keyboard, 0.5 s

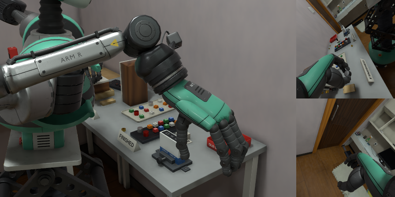R 88 302 469, 1 100 -1, 92 -1 -40, 60, tips 15 9 124, 21 84 125, 4 84 125, -12 85 122, -27 87 109. L -267 497 1427, 2 100 -1, -73 2 68, 14, tips 15 -32 124, 24 -61 125, 6 -61 125, -10 -42 56, -22 -42 51. Base. Camera 645, -1 39 92, 100 3 0

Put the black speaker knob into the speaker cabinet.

L> a82 f2 w78 q13 x14
